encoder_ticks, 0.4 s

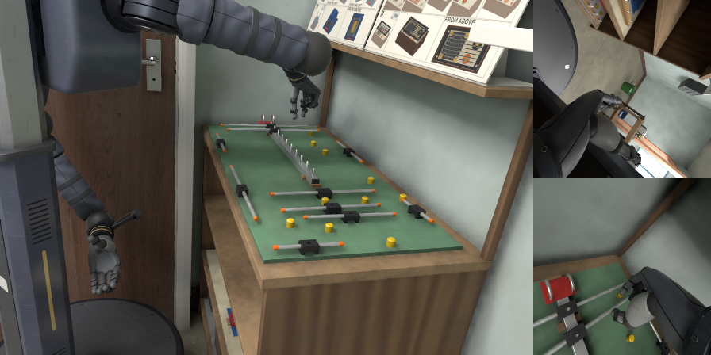R joints 73 34 -84 78 47 -61 58, 686 -184 884, 0 1 -100, 100 -8 0, 17, tips 15 24 124, 15 69 125, 7 43 74, -10 40 66, -22 39 59. L joints -6 4 -58 43 104 -70 12, 0 -103 621, -67 -57 48, 5 61 79, 96, tips 15 12 123, 21 -106 124, 4 -106 125, -13 -107 122, -28 -104 102. Torso joints 695. Base. Camera -488 -865 1217, 77 51 -38, 58 -81 9
2883,2432,1094,2930,2580,1358,2711,17,15,24,124,15,69,125,7,43,74,-10,40,66,-22,39,59,1980,2090,1392,2534,3236,1256,2181,96,15,12,123,21,-106,124,4,-106,125,-13,-107,122,-28,-104,102,695,0,0,2048

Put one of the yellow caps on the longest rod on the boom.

2897,2368,1090,2839,2535,1265,2862,17,16,24,124,15,69,125,7,43,74,-10,40,65,-21,39,59,1978,2092,1391,2540,3235,1257,2184,96,15,12,123,21,-106,124,4,-106,125,-13,-107,122,-28,-104,102,694,0,0,2048
